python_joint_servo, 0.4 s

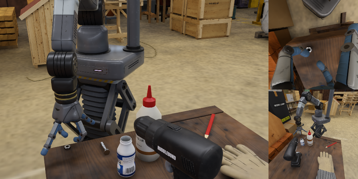R joints -22 56 91 0 33 -58, 411 158 35, 0 0 -100, 17 99 0, 28, tips 0 -21 111, 95 0 110, 0 21 111, -95 0 110. Torso joints 298. Camera 935 594 466, -84 -37 -39, -41 91 0
arm.servo_j([-0.383, 0.977, 1.596, -0.004, 0.571, -1.017])
arm.gripper.move(0.028)
arm.move_thumb(0.000, -0.021, 0.111)
arm.move_index(0.095, 0.000, 0.110)
arm.move_middle(0.000, 0.021, 0.111)
arm.move_ring(-0.095, 0.000, 0.110)
torso.move(0.298)

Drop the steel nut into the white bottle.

arm.servo_j([-0.352, 0.996, 1.591, -0.005, 0.554, -1.290])
arm.move_thumb(0.000, -0.021, 0.112)
arm.move_index(0.097, 0.000, 0.108)
arm.move_ring(-0.097, 0.000, 0.108)
